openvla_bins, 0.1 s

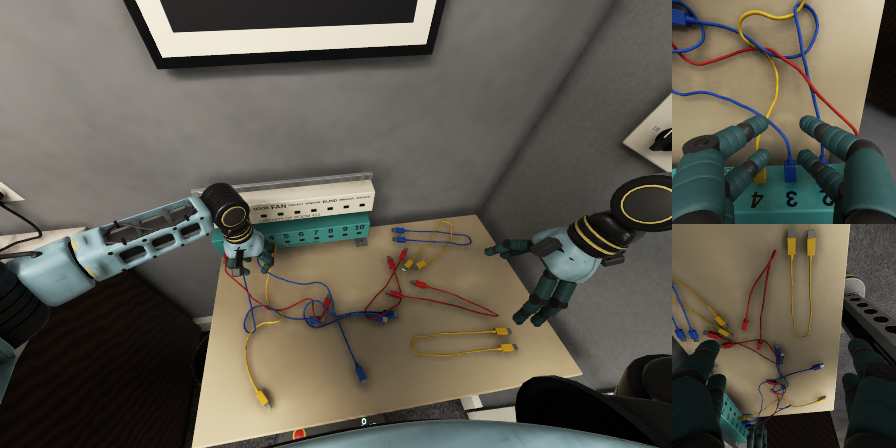R 327 108 464, -26 61 75, -2 77 -64, 112, tips 18 -66 131, 19 66 131, -19 66 131, -19 -66 131. L -204 102 641, 0 61 79, -100 8 -6, 27, tips 19 21 131, 19 -22 131, -19 -21 131, -19 21 131. Base. Camera 1449, 0 -63 -77

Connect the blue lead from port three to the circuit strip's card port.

128 128 128 128 128 128 255 128 128 128 128 128 128 128 128 128 128 128 128 136 135 124 127 144 148 63 128 128 128 128 128 128 128 128 128 128 128 128 128 128 128
